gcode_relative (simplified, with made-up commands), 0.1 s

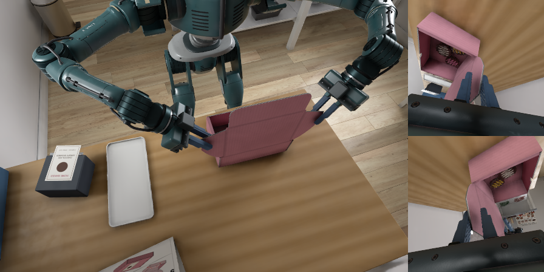R 514 -162 176, 28 71 -65, -93 36 -1, 19. L 528 153 171, 16 -55 -82, 96 29 -1, 17. Base. Camera 796 -254 724, -48 14 -87, 29 96 -1

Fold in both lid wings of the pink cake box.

T1 G91 G1 X-1.6 Y0.7 Z0.5 A-0.1 B-0.1 C-1.6 S0.4
T2 G91 G1 X-1.7 Y-1.5 Z0.0 A0.0 B-0.1 C1.5 S0.1
